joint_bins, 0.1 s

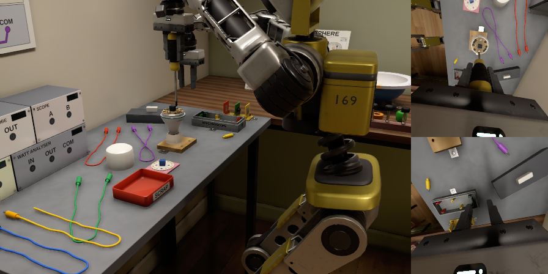R joints 103 57 -95 98 -82 94 -42, 456 -288 145, 0 0 -100, 99 -12 0, 34. L joints 134 -17 -119 54 -33 88 135, 425 -116 275, 1 1 -100, 98 -22 1, 31. Torso joints 337. Base. Camera -73 1011 496, 31 -88 -36, -94 -33 -1

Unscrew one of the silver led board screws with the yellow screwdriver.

128 128 128 128 128 128 128 78 124 130 135 128 120 130 90 0 128 128 128 128
